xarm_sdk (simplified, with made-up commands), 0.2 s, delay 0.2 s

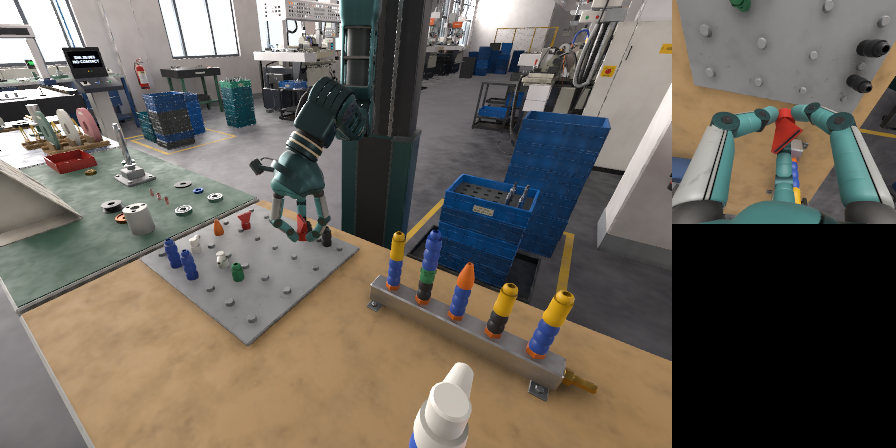R 405 27 119, 1 0 -100, -87 49 -1, 18, tips 0 -16 151, 16 9 152, -15 9 152. Base. Camera 815 308 438, -76 -38 -52, -45 89 -1
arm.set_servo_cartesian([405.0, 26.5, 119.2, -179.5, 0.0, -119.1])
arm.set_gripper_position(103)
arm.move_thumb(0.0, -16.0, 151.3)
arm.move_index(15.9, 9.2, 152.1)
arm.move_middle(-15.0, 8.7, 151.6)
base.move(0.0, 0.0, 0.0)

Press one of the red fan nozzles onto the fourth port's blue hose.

arm.set_servo_cartesian([400.0, 118.2, 165.6, -180.1, -0.1, -109.0])
arm.set_gripper_position(19)
arm.move_thumb(0.0, 6.9, 137.4)
arm.move_index(-15.4, -9.4, 127.9)
arm.move_middle(15.9, -7.3, 129.6)
